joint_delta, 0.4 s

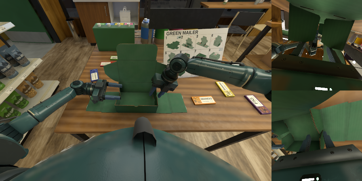R joints 77 37 -89 100 88 -69 59, 451 -80 76, -1 31 -95, 4 -95 -31, 42. L joints 27 44 -43 85 138 -62 84, 446 113 91, 3 -99 -11, 100 2 1, 70. Torso joints 352. Base. Head 3 50. Camera 104 4 516, 64 4 -77, 6 -100 0

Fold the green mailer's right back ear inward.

R511487481513450491531496 L500501494491493502504501 B500500500 E500500
